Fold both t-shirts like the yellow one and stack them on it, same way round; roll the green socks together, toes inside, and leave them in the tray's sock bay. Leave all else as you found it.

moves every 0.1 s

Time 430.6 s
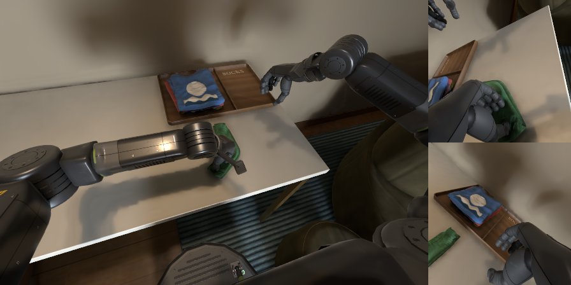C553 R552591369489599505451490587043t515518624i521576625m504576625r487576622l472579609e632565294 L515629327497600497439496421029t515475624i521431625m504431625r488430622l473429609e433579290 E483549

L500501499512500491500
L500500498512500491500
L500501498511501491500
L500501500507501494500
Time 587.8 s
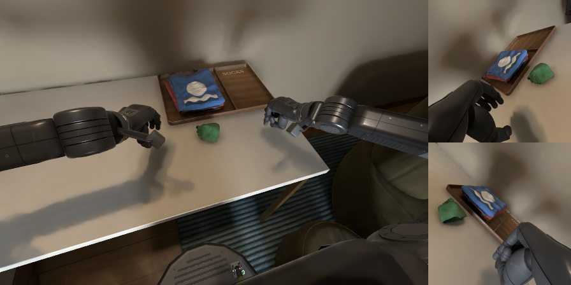C553 R553610357486596523449473582000t521544581i518548625m506544574r490540566l478539560e640557281 L463599330503598519484519403042t515482625i521424625m504424626r487424622l472422609e393552266 E483549

L474496481499499501500t500501500l500499500
L474497481
L476498482499499500500e470495436
L477499483499499500500
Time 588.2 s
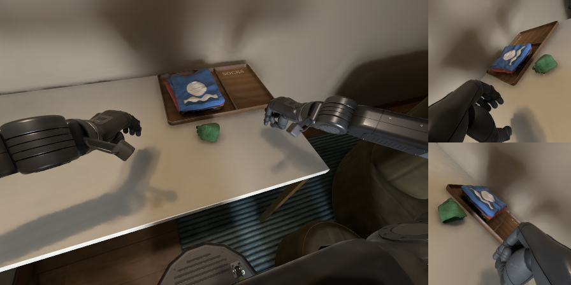C553 R554610357486596523449473582000t521544581i518548625m506544574r490540566l478539560e641557281 L452597322503598519485519403043t515482625i521424625m504424626r487424622l472421609e385550254 E483549

L478500484
L479501484499499500500
L481501485499499500500
L483501487499498500500
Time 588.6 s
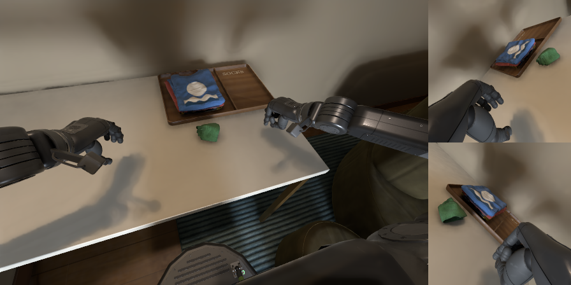C553 R554610357486596523449473582000t521544581i518548625m506544574r490540566l478539560e641557281 L442596316503598519487519403043t515482625i521424625m504424626r487424622l472421609e380550241 E483549

L485501489
L492502494
hold
hold
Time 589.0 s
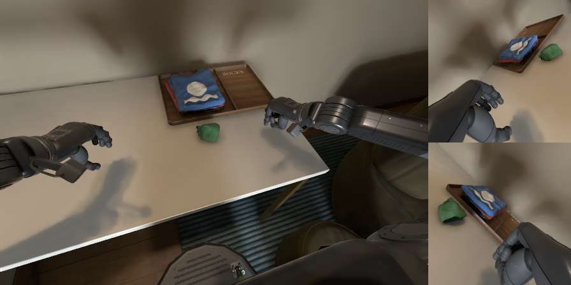C553 R554610358486596523449473582000t521544581i518548625m506544574r490540566l478539560e641557281 L438596312503598519488519402043t515482625i521424625m504424626r487424622l472421609e378550234 E483549

hold
Rt500500502i499503501m500500501
Rt499498517i498517504m500501510r500499505l500500501
Rt497481538i500532505m499513534r499502526l501497514
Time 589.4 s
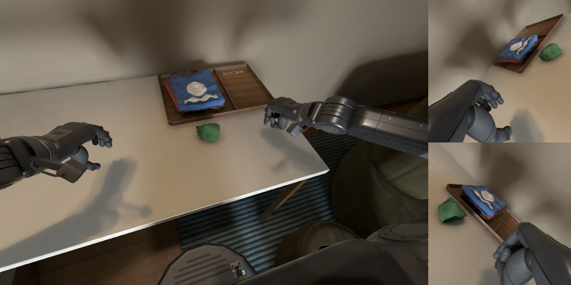C553 R554610358486596523449473582000t521544585i517553626m506543577r490539568l478539560e641557281 L438596312502598518488519402043t515482625i521424625m504424626r487424622l472421609e378550234 E483549

Rt495458540i501549499m498543547r497529550l499511538
Rt495448524i503537497m499557537r497557548l494543546 L503502501
Rt497461506i504521497m499549516r499556527l494565526
Rt499482498i503510497m500522502r500535505l496553503
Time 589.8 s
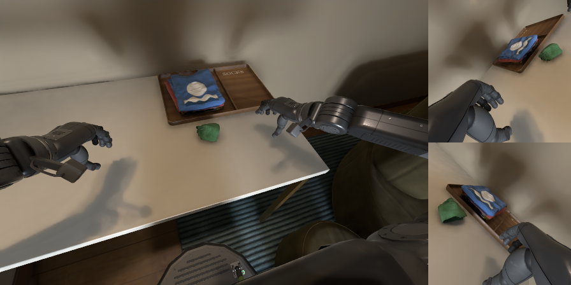C553 R554610358486596523449473582089t515494625i519600626m504597626r487588623l473577610e641557281 L438596312502598518488519402043t515482625i521424625m504424626r487424622l472421609e378550234 E483549

Rt500493498m500509499r500515498l500522495
Rr500510498l500506497
Rr500507499
hold
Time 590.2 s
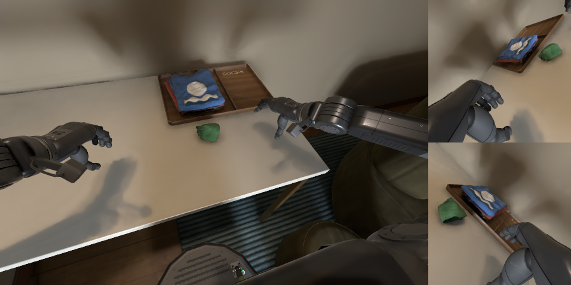C553 R554610358486596523449473582096t515488623i521605624m504606625r488606621l472601604e641557281 L438596312502598518488519402043t515482625i521424625m504424626r487424622l472421609e378550234 E483549

Ri500499501l500501500
hold
Ri501500500
Ri500501500l500502499
hold
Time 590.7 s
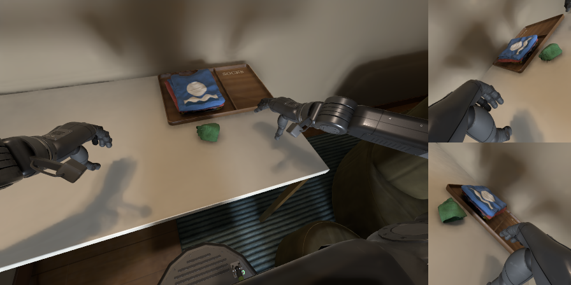C553 R554610358486596523449473582096t515487623i521606624m504606625r487607621l472604602e641557281 L438596312502598518488519402043t515482625i521424625m504424626r487424622l472421609e378550234 E483549

hold
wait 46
R495502499499501500500t500505501i500496501m500499500r500495500l500497502
R489501498499502500500i500494501m500497500r500497500l500498501
R485500498500503501500t500507502i500496501m500499500r500496500l500497502
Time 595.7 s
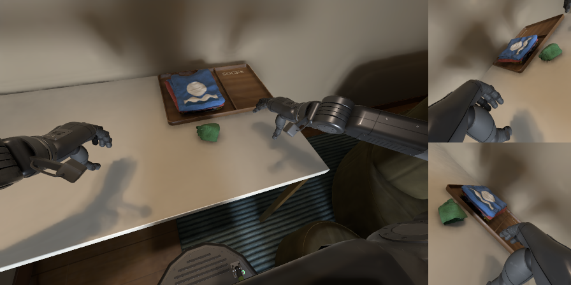C553 R551610357487597522450474583096t515491624i521602625m504605625r488603621l472602604e640560282 L438596312502598518488519402043t515482625i521424625m504424626r487424622l472421609e378550234 E483549

R485501499500504500500t500510502i500495501m500497500r500497500l500498501
R484501499499505500500t500501500i500499500m500496500
R482500499499505500500t500499499i500499500m500497500r500497500l500499500
R481501499499506500500t500499500i501500500
